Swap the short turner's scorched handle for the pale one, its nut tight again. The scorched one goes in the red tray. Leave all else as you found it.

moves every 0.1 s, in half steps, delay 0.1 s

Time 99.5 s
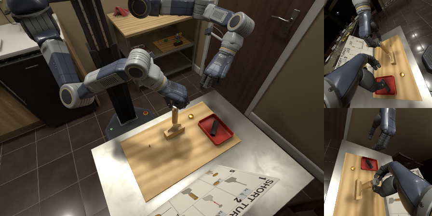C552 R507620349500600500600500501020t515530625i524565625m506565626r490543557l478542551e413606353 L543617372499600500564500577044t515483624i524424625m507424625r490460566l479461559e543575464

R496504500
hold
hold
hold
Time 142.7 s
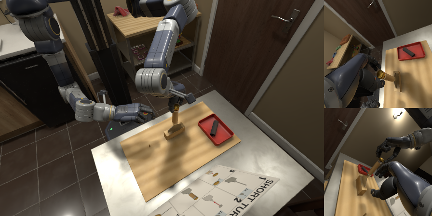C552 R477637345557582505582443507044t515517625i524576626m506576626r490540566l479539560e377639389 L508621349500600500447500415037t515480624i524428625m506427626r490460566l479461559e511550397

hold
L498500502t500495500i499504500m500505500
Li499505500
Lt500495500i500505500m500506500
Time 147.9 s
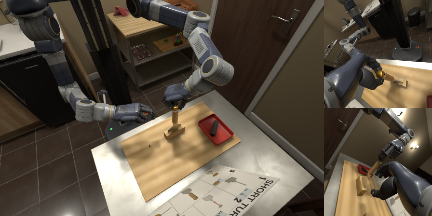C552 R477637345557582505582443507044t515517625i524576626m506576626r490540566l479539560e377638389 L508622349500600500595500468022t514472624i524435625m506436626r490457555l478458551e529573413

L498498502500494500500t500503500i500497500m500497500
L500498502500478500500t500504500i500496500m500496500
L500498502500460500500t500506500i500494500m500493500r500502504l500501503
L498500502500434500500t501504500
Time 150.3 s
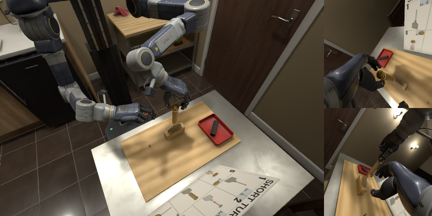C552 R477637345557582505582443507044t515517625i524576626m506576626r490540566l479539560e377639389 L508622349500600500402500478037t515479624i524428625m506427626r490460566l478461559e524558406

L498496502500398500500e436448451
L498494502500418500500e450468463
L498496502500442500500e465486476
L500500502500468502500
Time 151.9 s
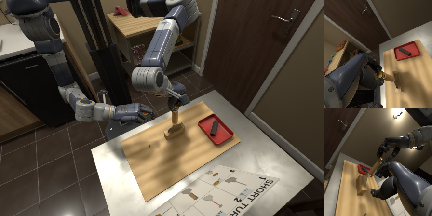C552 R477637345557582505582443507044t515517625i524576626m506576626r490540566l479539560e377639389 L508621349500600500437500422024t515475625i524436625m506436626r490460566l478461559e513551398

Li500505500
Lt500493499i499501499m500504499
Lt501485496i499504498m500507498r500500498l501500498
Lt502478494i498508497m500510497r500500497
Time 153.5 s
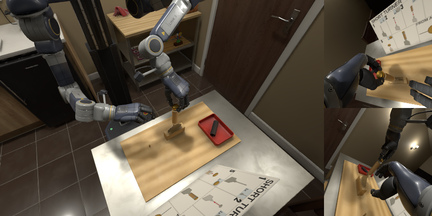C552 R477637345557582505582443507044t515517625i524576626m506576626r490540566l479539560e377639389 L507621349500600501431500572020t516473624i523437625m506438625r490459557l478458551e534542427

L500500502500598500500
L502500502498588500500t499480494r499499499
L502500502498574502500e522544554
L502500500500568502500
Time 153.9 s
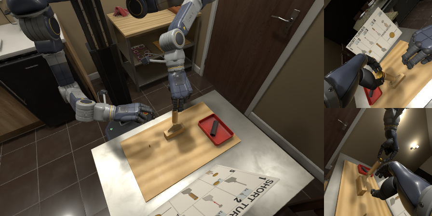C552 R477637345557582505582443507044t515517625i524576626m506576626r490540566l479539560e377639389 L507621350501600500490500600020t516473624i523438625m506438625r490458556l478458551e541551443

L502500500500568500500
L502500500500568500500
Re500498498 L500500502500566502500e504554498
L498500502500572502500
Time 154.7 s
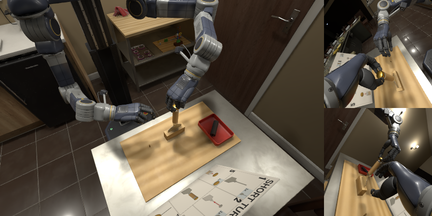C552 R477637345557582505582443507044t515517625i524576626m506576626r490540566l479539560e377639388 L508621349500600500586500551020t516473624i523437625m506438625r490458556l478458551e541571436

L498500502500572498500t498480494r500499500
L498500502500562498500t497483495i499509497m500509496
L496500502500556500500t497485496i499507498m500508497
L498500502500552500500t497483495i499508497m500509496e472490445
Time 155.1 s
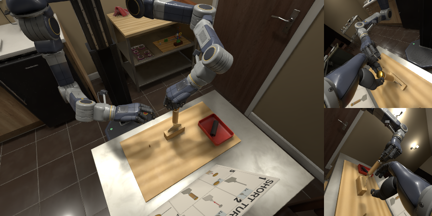C552 R477637345557582505582443507044t515517625i524576626m506576626r490540566l479539560e377638389 L508621349500600500600500505020t516473624i524437625m506438625r490457556l478458551e535572423

L498500500500546498500t497481494i499509497m500510496
L498498500500540498500t499480494i499510497
L498498502500536500500
L498498504500528500500i498510497
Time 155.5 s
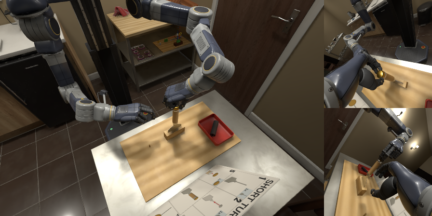C552 R477637345557582505582443507044t515517625i524576626m506576626r490540566l479539560e377639389 L508622349499600500596500473019t515473624i525437625m507439624r490457556l478458551e530570414

hold
hold
hold
Lt499489497i499506498m500504498
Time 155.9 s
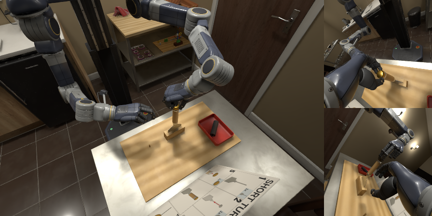C552 R477637345557582505582443507044t515517625i524576626m506576626r490540566l479539560e377639389 L508622349500600500595500468020t516473624i524437625m507439624r490457556l478458551e529570413

L500498502500502498500t500499500i500501500m500501500
Lt500501500i500499500m500499500
L498496502500502500500t499502500i500497500m500497500
R494498501 L498490502t499503500i500496500m500496500
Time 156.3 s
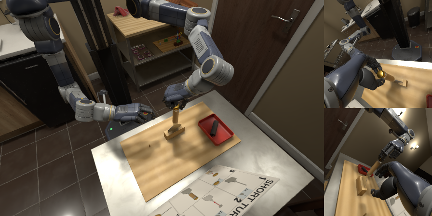C552 R477637345557582505582443507044t515517625i524576626m506576626r490540566l479539560e377639389 L508621349500600500594500467024t516475625i524435625m507438625r490457556l478458551e529570412

R486498502 L498478502500498500500t499506500i500492500m500491500r500501502l500501501
R474500503 L498460502t500513500i500486500m500481500l501502503
R462500506 L501442506500496500500t500514500i499484500m500481500r500502506l501502505e504470502
R454500507 L510436521500480500500r500501504e521468530
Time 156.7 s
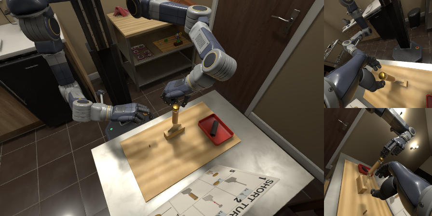C552 R472637345557582505582443507044t515517625i524576626m506576626r490540566l479539560e376639393 L508613349500600500595500469051t515486625i524421626m507420625r490459559l479460554e530566413

R450498505 L522440538500460500500m500496501e541474566
R456498505 L536458552500442500500t500501500r500500502l500500502
R464498504 L545474560500430500500r500500502
R470500505 L545484564498426502500r500500502l500500502e542500630
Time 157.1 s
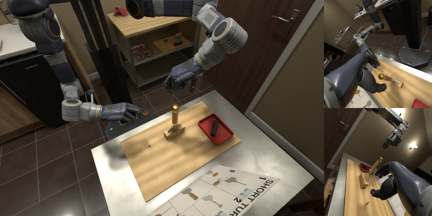C552 R462637346557582504581442507044t515517625i524576626m506576626r490540566l479539560e375641398 L515604359501600500600499509060t515491625i524416626m507416626r490459563l478461557e540563433

R476500503500498500500e501494510 L543486562498426502500r500500502l500500502
R482500502 L538484556500430502500r500500502
R488500501 L534486551500436500500
L529490545500446500500r500501501
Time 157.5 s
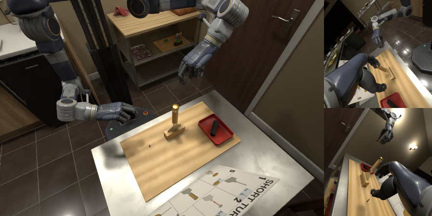C552 R459637346557582505581442508044t515517625i524576626m506576626r490540566l479539560e376640401 L525601372500600500581500558060t515491625i524416625m507416626r490459565l478461559e544560460

R496498498 L526490537500456500500
L521492530500464502500
L517492524500472500500
L510494517500482500500
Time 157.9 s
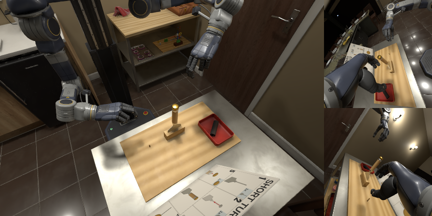C552 R458637346557582505581443508044t515517625i524576626m506576626r490540566l479539560e376640400 L530600379500600499561501579060t515491625i524416626m507416626r490460566l478461559e542560473

L503496512500488500500e496490515
hold
hold
hold
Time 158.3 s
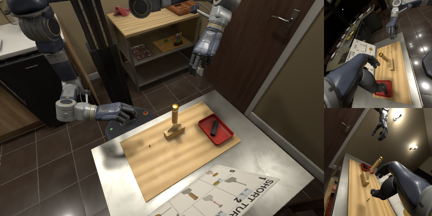C552 R458637346557582505581443508044t515517625i524576626m506576626r490540566l479539560e376640400 L531599380500600500557501582060t515491625i524416626m507416626r490460566l478461559e542558476

hold
hold
L496498500
hold
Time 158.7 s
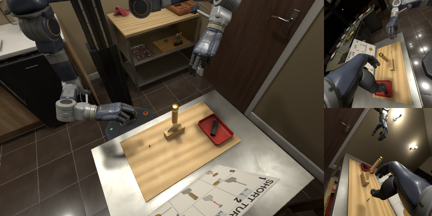C552 R459637346557582505581443508044t515517625i524576626m506576626r490540566l479539560e376640400 L531599380500600500557501582060t515491625i524416625m507416626r490460566l478461559e542558476

hold
hold
L494500499500492500500t500496500i500505500m500506500
L491500495500482500500
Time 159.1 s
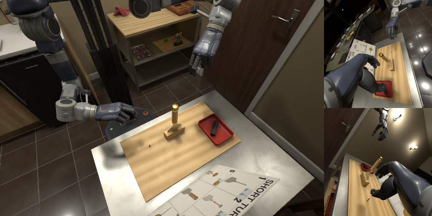C552 R459637346557582505581443508044t515517625i524576626m506576626r490540566l479539560e376640400 L530599379499600499555501583058t515490625i524417626m507417626r490460566l478461559e542558476

L489502489500466498500i500505500m500506500
L484504484500450498500t500496500i500503500e491460511
L480506480500438500500e491456507
L478506478500432500500t500495500i500503500m500503499e498478496
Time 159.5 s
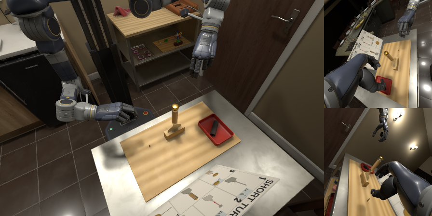C552 R458637346557582505581443508044t515517625i524576626m506576626r490540566l479539560e376640400 L528601376500600500523500597048t515485625i524422626m507423626r490460566l478461559e540551478

L477506476500430500500t500499500i500501500m500500499e506498479
L477504476498428500500e510508463
L479506476498426500500e514516442
L479506474500422500500e517522418
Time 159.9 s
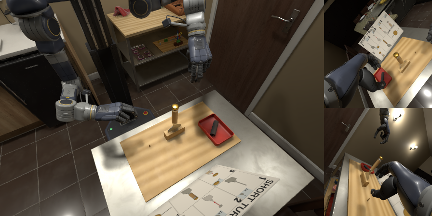C552 R458637346557582505581443508044t515517625i524576626m506576626r490540566l479539560e376640400 L524602371500600500470500595046t515484625i524423626m507423625r490460566l478461559e542552471

L477506472500418500500e511506394
L475508471500416498500e501498375
L475510471500416498500e488492367
L475512471500416500500e476492368
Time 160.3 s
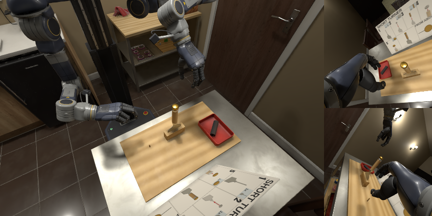C552 R458637346557582505582443508044t515517625i524576626m506576626r490540566l479539560e376640400 L519604364500600499420500561046t515484625i524423626m507423625r490460566l478461559e542553446

L475512473502416500500e464490373
L475512475502416500500e449466383
L477512474502416498500e436444396
L477510474500416500500e432454407
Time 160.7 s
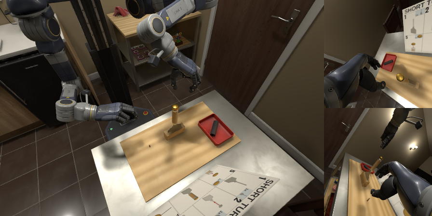C552 R458637346557582505582443508044t515517625i524576626m506576626r490540566l479539560e376640400 L514608358500600500400500502046t515484625i524423626m507423625r490460566l478461559e532546421

L477510476500420500500e431466419
L480510478500424500500e434482429
L482508478500432500500e441494442
L484508482500442500500e451500453
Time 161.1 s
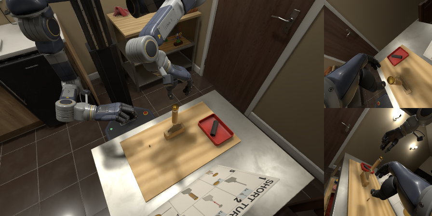C552 R458637346557582505581442508044t515517625i524576626m506576626r490540566l479539560e376640400 L509610353500600500415500447046t515484625i524423626m507423625r490460566l478461559e518541406

L488506485500452500500e460504464
L489506489500462500500e467506471
L491504493498472500500e476504479
L494502497498482500500e487506487
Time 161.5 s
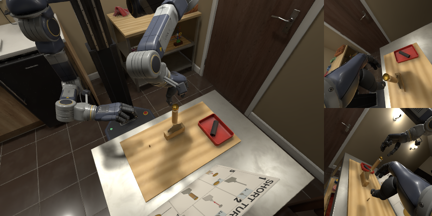C552 R458637346557582505581442508044t515517625i524576626m506576626r490540566l479539560e376640400 L507611349500600500435500424046t515484625i524423626m507423625r490460566l478461559e511542400

L498502498500490500500
hold
hold
hold
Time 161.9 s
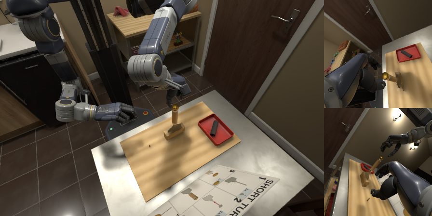C552 R458637346557582505581442508044t515517625i524576626m506576626r490540566l479539560e376640400 L507612349500600500439500421046t515484625i524423626m507423625r490460566l478461559e510543399

hold
hold
L500498504
hold
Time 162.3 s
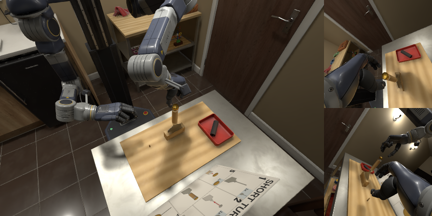C552 R458637346557582505581442508044t515517625i524576626m506576626r490540566l479539560e376640400 L507612349500600500438500421046t515484625i524423626m507423625r490460566l478461559e510543399

hold
hold
L500506504t500498500i500501500
L500514504t500493499i500504500m500503500r500500499
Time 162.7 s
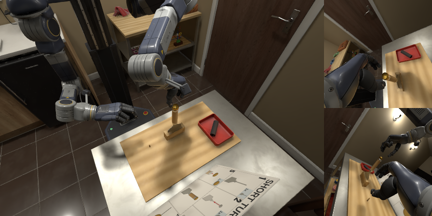C552 R458637346557582505581442508044t515517625i524576626m506576626r490540566l479539560e376640400 L507612349500600500438500421046t515484625i524423626m507423625r490460566l478461559e510543399

L500526504t500497500r500500501
L500534504t500494499i500504500m500503500r500499500
L500534504t500487498i500507499m500507499r500499498l501500498
L498526504t499500500i501500500m500501500r500499500l501500501
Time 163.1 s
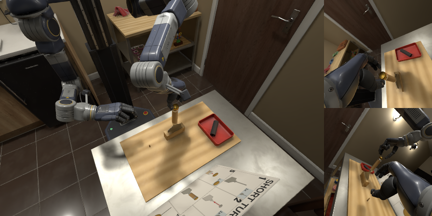C552 R458637346557582505581442508044t515517625i524576626m506576626r490540566l479539560e376640400 L507619349500600500439500421033t515476624i524429625m507427625r490459565l478461559e511547398

L498518504i500498500r500500501
L498510502l500500501
L500504502t500503500
Le496496498
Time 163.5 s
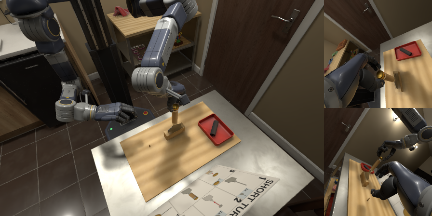C552 R458637346557582505581442508044t515517625i524576626m506576626r490540566l479539560e376640400 L507622349500600500438500421037t514479624i524427625m507427625r490459566l479461560e511548398

hold
hold
Lt500496500i500504500m500504500
Lt500495500i500505500
